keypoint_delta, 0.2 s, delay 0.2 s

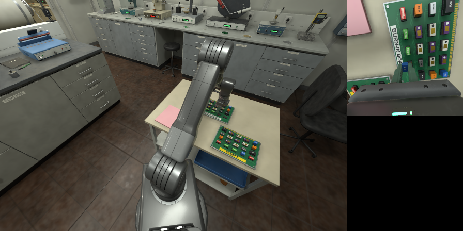R 329 665 641, 0 100 0, 59 0 81, 15. Base. Camera 737, 0 75 66, 100 0 0

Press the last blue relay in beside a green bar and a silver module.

R520508505511499510491499487 B500500500
